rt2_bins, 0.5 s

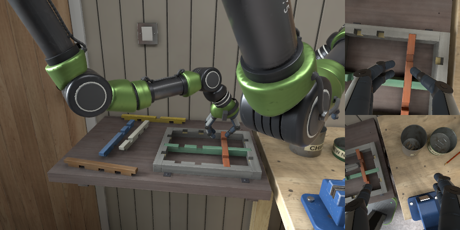R 664 -187 212, 29 14 -95, 41 -91 -1, 126, tips 0 -75 146, 12 74 147, -12 74 147. L 638 62 66, 26 24 -94, 57 -82 -5, 32, tips 0 25 145, 12 -24 146, -12 -24 146. Base. Camera -79 -365 464, 69 63 -37, 67 -74 -1

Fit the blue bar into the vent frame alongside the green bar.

0 128 128 128 128 128 128 0 128 128 128 128 128 128 128 128 128 80 205 139 134 90 124 188 128 128 128 128 128 128 128 128 128 128 128 128
